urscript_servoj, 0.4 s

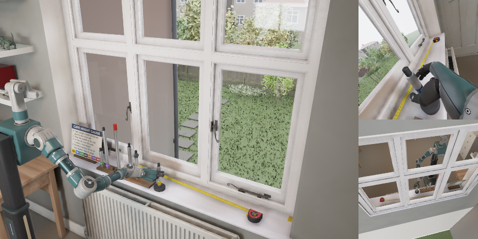R joints -2 48 -2 84 -18 -39 147, 565 -558 130, 88 -1 -48, 0 -100 2, 45, tips 15 17 124, 24 77 125, 6 77 125, -10 40 62, -22 40 55. Torso joints 810. Base. Camera -851 -1555 1233, 79 47 -39, 51 -86 -1
servoj([-0.0381, 0.8360, -0.0417, 1.4677, -0.3096, -0.6874, 2.5622])
rq_move(137)
set_thumb([0.015, 0.017, 0.124])
set_index([0.024, 0.077, 0.125])
set_middle([0.006, 0.077, 0.125])
set_ring([-0.010, 0.040, 0.062])
set_little([-0.022, 0.040, 0.055])
set_torso([0.810])
set_base([0.000, 0.000, 0.0000])

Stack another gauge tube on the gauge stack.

servoj([-0.0569, 0.8424, -0.0303, 1.4836, -0.3050, -0.6908, 2.5640])
rq_move(134)
set_ring([-0.010, 0.040, 0.065])
set_little([-0.021, 0.040, 0.057])
set_base([0.000, 0.000, -0.0001])
